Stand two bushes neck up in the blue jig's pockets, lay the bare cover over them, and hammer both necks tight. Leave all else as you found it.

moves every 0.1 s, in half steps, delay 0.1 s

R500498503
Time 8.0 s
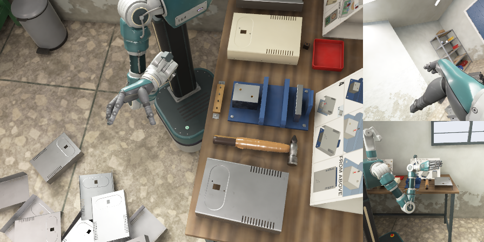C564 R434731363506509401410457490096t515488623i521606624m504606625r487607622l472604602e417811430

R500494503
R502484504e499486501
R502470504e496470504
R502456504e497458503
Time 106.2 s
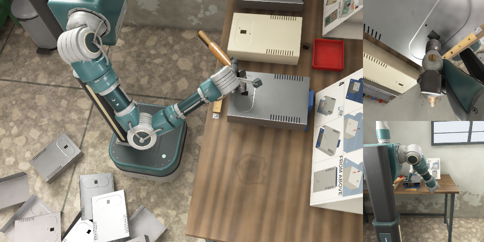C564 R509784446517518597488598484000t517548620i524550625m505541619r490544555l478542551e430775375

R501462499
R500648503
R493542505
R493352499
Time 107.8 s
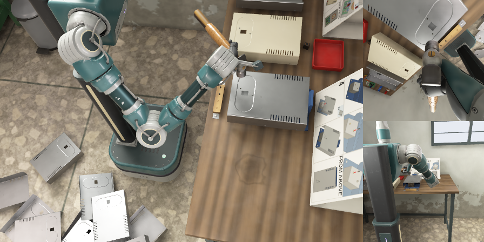C564 R508757445517518597488598484000t517549620i525551625m505540619r490544555l478542551e440768374

hold
R518496486
R537496471
R545494462
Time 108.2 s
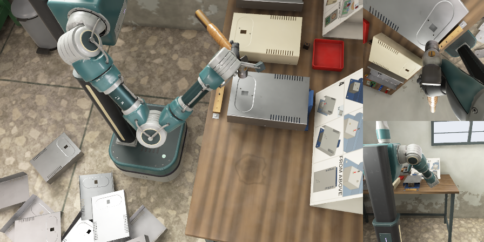C564 R511757443517517597488598485000t517549620i525551625m505540619r490544555l478542551e440768374

R542518465
R529634480
R510720495
R494550500
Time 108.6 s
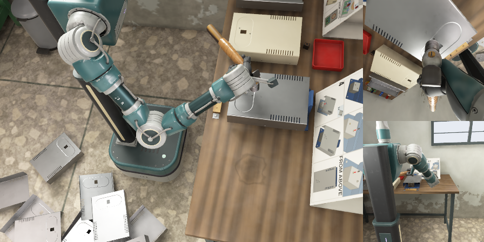C564 R519776437516518597488598484000t517549620i525551625m505540619r490544555l478542551e440768373

R493352499
R500462500
R499648504
R493542505
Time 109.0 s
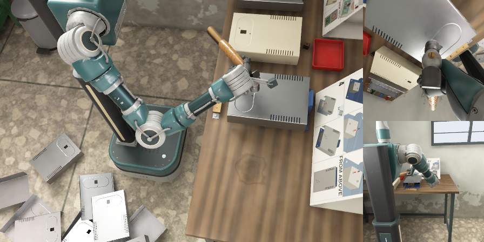C564 R519777437517519597488598483000t517549620i525550625m505540619r490544555l478542551e440768373

R493350499t503524487i494484492
R500460500i494483492
R500648503i494482491
R493542505i493483492
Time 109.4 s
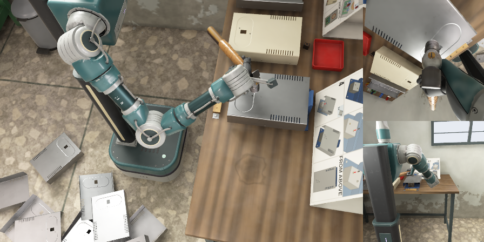C564 R519777437517519597488598483000t517549620i525550625m505540619r490544556l478542551e440768373

R493350499i494483492
R500460500i495482491
R499648504500500500500
R493544505
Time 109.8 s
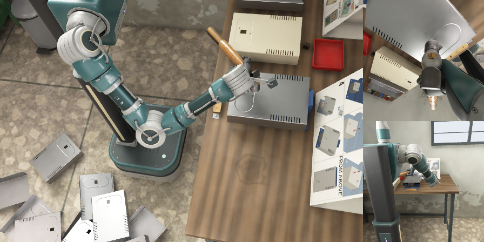C564 R519777437517519597488598483000t517549620i524551626m505540619r490544555l478542551e440768374

R493350499
R500460500i495481491
R499648504t503523487i495480490
R493544505
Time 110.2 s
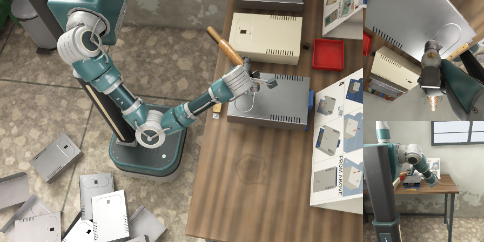C564 R519777437517518597488598484000t517549620i524552626m505540619r490544556l478542551e439769374

R493350499i495482491e547458481
R500460500e512488489
R499648504e455534514
R493544505e485512505
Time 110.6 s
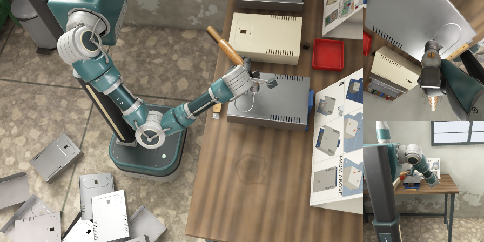C564 R519777436517518597488598484000t517549620i524551625m505539619r490544556l478542551e439769373

R493350502e547460486
R499460501e512492495
R499648504e455536514
R494544503
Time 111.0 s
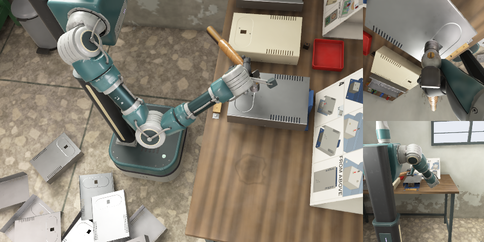C564 R519777437517518597488598484000t517549620i524551625m505540619r490544555l478542551e439769373

R493328499
R496320499
R493426505i494481491
hold
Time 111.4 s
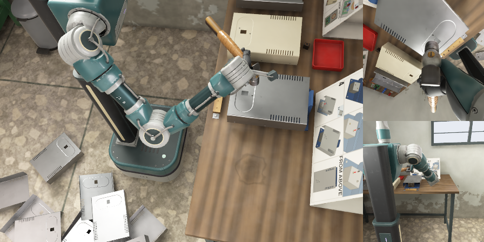C564 R518757436518518597488598484000t517549620i524551626m505540619r490544556l478542551e443765373

hold
hold
hold
R503636503
R504734501
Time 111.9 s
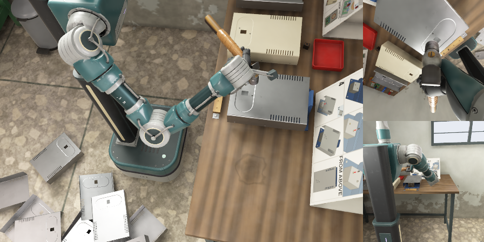C564 R518757437518517597488598485000t517549620i525551625m505540619r490544556l478542551e444765373

R496566499
R496352496i494484492
R501462499500502500500
R499648501i493482491
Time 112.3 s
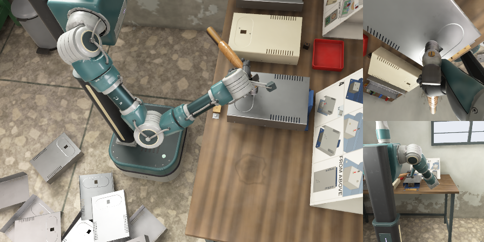C564 R519768436518517597489598485000t517549620i525550625m505540619r490544556l478542551e440769374

R494544503
R494352497
R500460500
R497648503
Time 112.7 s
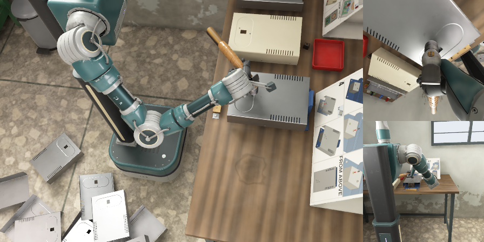C564 R519768436519517597488598485000t517549620i525550625m505540619r490544556l478542551e440769374

R493544505i493484492
R496352499
R501462499
R499648501i493483491
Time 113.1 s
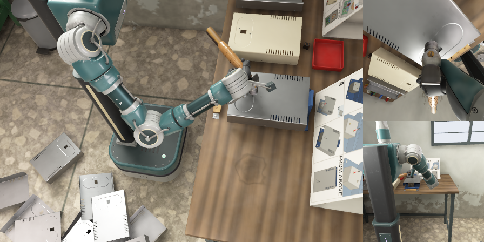C564 R519768436519517597488598485000t517549620i526550625m505540620r490544556l478542551e440769374

R493544505
R494352500i494484493e547458481
R500462500i494483492
R499648501i494481491
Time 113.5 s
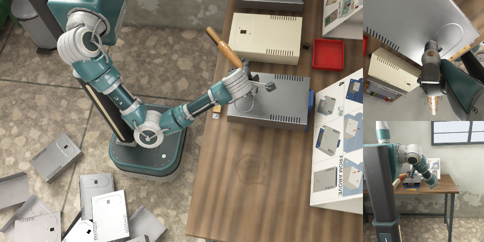C564 R519768436519517597488598485000t517549620i524551625m505540619r490544556l478542551e439769374

R494544503i494480490
R494352500i494483491
R500462500i494483491
R499648504
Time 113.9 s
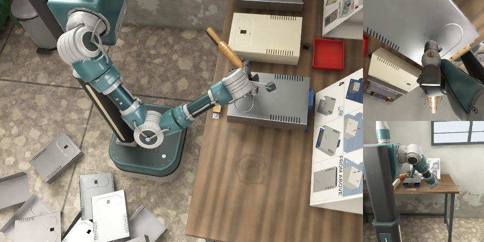C564 R519768436519517597488598485000t517549620i525550625m505540619r490544555l478542551e440769374

R494544503i494485492
R493352499i494484492
R500462500i494482492
R499648504i495480491
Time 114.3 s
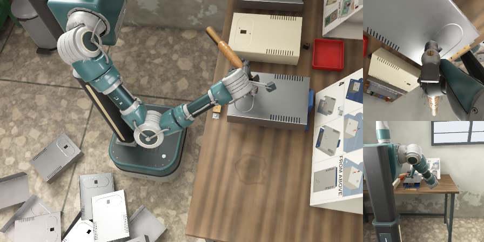C564 R519768436519517597488598485000t516549620i524552625m505540619r490544556l478542551e439769374

R494546503i494483491
R494328500
R497322500
R493426505i495481490
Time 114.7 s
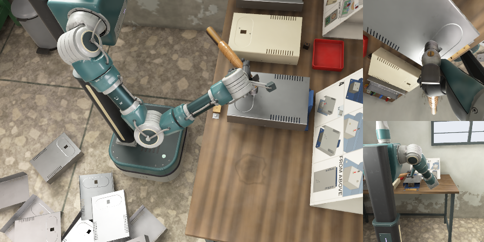C564 R519766436519517597488598485000t516549620i524551625m505539619r490544556l478542551e440769374

hold
hold
R497502503496498499500
R497530506493498499500
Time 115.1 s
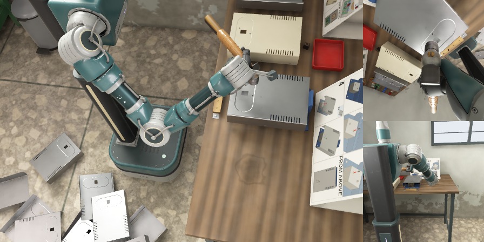C564 R518757436518517597488598485000t516549620i523551625m505539619r490544556l478542551e444766374

R500646506
R499722504
R494550500497500500500
R496354496i495482492e548456479
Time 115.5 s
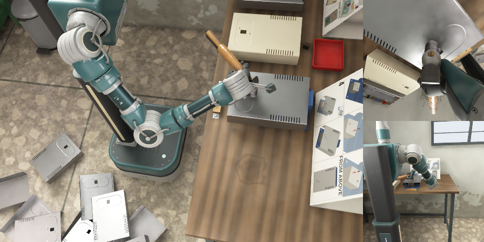C564 R519783438517518597489598484000t516548620i523551625m505539619r490544555l478542551e435773376

R503462500e511488491
R497646503i495481491e454534512
R492542503e483514504
R496352496i494484492e549460485
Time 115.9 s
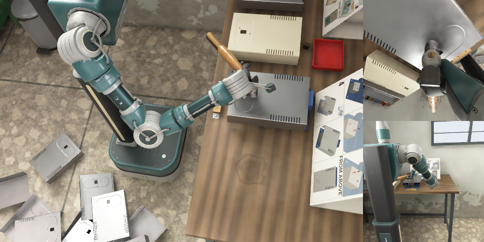C564 R518784438517519597489598483000t516548621i525549625m505540619r490544555l478542551e435772375

R503462500i495482491e511492497
R500646503e454536515
R493542505e485512505
R494352497e549460485
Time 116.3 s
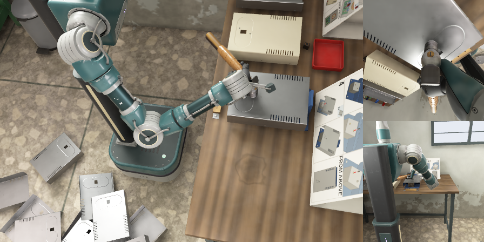C564 R519784437517519597489598482000t516548621i523550625m505539619r490544555l478542551e435773376

R503462500e511492497
R500646503e454536515
R493540505e485512505
R494352497e549460485
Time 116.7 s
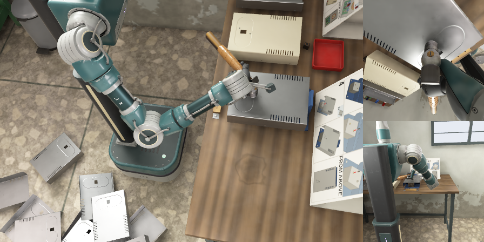C564 R519784437517519597489598482000t516548621i523551625m505539619r490544555l478542551e435773376

R503462500e511492497
R500646503e454536515
R493542505e483514504
R494354497e547460486
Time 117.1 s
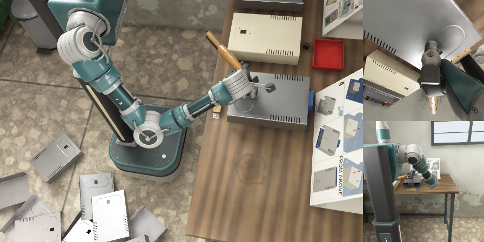C564 R519783437517520597489598482000t516548621i523551626m505539619r490544555l478542551e435773376

R503462500e511492497
R499646504e454536515
R493542505e485514505
R496352499e547460486
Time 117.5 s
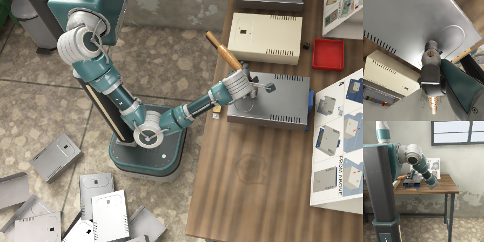C564 R518784437517520597489598482000t516547621i523551626m505539619r490544555l478542551e435773376

R503462500e511492497
R500648503e454536515
R494544503e483514504
R496330499e557454484
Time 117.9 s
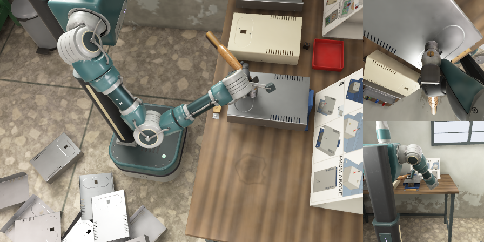C564 R519783437517520597489598482000t516547621i523551626m505539619r490544555l478542551e435773376

R499322501
R496424504
R495488506
hold
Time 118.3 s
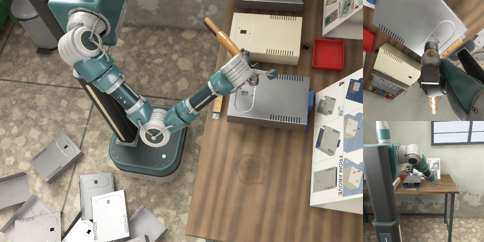C564 R518759437518520596488598482000t517549620i523553626m505539619r490544555l478542551e444766374

R497518503
R501636501
R501720501
R496550502
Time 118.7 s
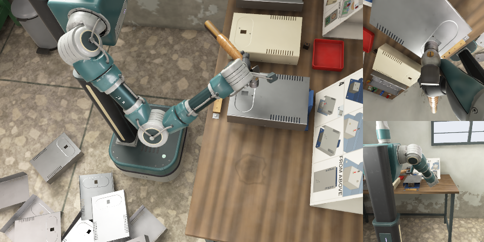C564 R519770437517519597489598483000t517548620i523553626m505539619r490544555l478542551e439769374

R494354497
R503462500
R500646503
R494542503
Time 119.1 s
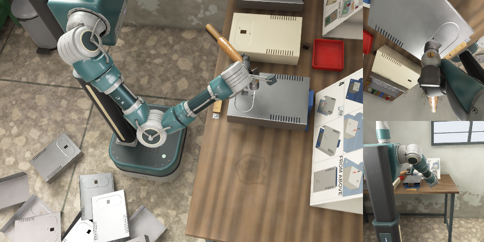C564 R519771437518520596490598482000t517548620i523552626m505540619r490544555l478542551e439770375

R494352497
R501462499
R499646504
R493542505
